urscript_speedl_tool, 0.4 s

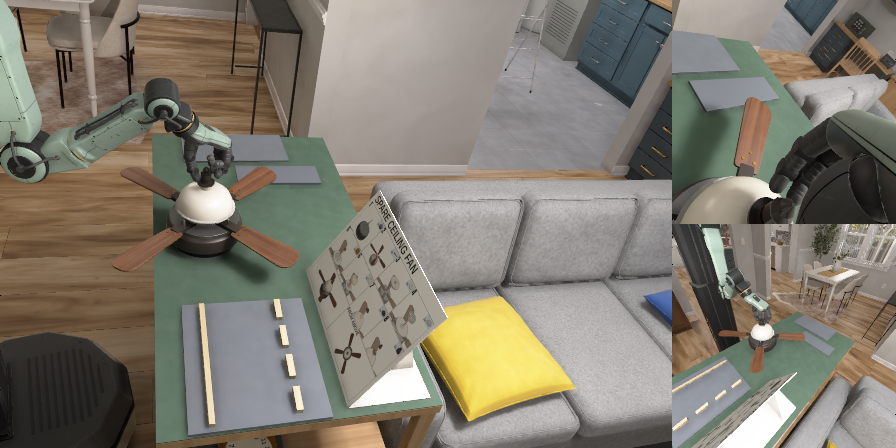R -195 801 1200, 0 100 -1, 75 0 66, 34, tips 19 30 149, 31 82 150, 8 83 150, -13 48 79. Base. Camera 1014, 10 60 79, 99 -16 0

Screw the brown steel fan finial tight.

speedl(in_tool([-0.003, -0.003, 0.001, -0.01, 0.00, -1.27]), a=5)
rq_move(180)
set_thumb([0.000, 0.000, 0.000])
set_index([0.000, 0.000, 0.000])
set_middle([0.000, 0.000, 0.000])
set_ring([0.000, 0.000, 0.000])
set_base([0.000, 0.000, 0.000])
